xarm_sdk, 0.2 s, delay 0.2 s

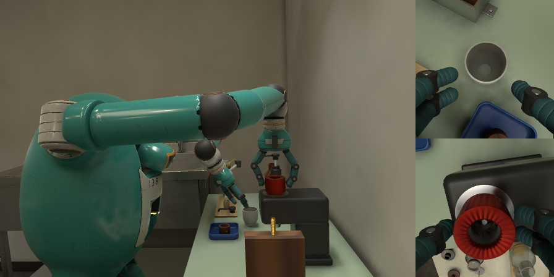R 487 -2 225, 0 2 -100, 100 -8 0, 58, tips 0 -38 145, 12 37 147, -12 37 147. L 384 205 98, 47 23 -85, 45 -89 0, 53, tips 0 36 145, 12 -34 146, -12 -35 147. Base. Camera 394 -868 460, -10 99 -12, 99 10 -6
right.set_servo_cartesian([486.8, -2.2, 225.4, -179.8, -0.9, 85.6])
right.set_gripper_position(392)
right.move_thumb(0.0, -38.1, 145.1)
right.move_index(11.5, 37.1, 146.9)
right.move_middle(-11.5, 37.2, 146.6)
left.set_servo_cartesian([384.3, 205.0, 98.2, 179.7, -31.3, 27.2])
left.set_gripper_position(357)
left.move_thumb(0.0, 35.6, 145.1)
left.move_index(11.5, -34.2, 146.3)
left.move_middle(-11.5, -34.7, 146.6)
base.move(0.0, 0.0, 0.0)

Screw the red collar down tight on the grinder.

right.set_servo_cartesian([486.6, -2.5, 224.5, -179.8, -0.8, 85.4])
right.set_gripper_position(359)
right.move_thumb(0.0, -34.1, 146.1)
right.move_index(11.5, 33.1, 146.9)
right.move_middle(-11.5, 33.2, 146.6)
left.set_gripper_position(361)
left.move_thumb(0.0, 35.8, 145.2)
left.move_index(11.5, -34.3, 146.2)
left.move_middle(-11.5, -35.3, 147.0)
base.move(-0.1, -0.1, 0.0)
